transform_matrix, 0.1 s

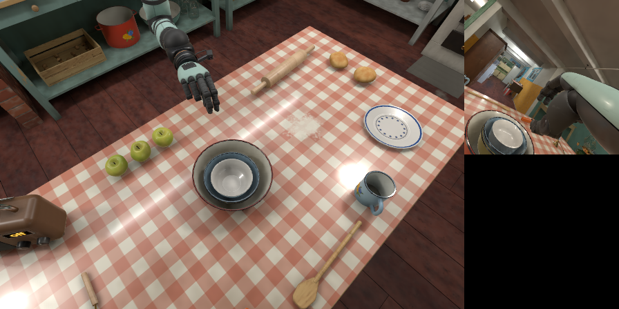R 461 -139 217, 72 -23 -66, 63 -20 75, 41, tips 15 19 124, 23 75 125, 5 75 125, -11 40 66, -27 38 59. Base. Camera 841 -397 717, -40 35 -85, 66 75 0
matrix: 0.303 0.626 0.718 0.461 0.953 -0.196 -0.232 -0.139 -0.004 0.754 -0.656 0.217; gripper: 0.041; thumb: 0.015 0.019 0.124; index: 0.023 0.075 0.125; middle: 0.005 0.075 0.125; ring: -0.011 0.040 0.066; little: -0.027 0.038 0.059
base: 0.000 0.000 0.000

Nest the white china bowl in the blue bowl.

matrix: 0.303 0.619 0.724 0.457 0.953 -0.195 -0.232 -0.138 -0.002 0.760 -0.649 0.221; gripper: 0.056; thumb: 0.015 0.010 0.124; index: 0.024 0.084 0.125; middle: 0.005 0.084 0.125
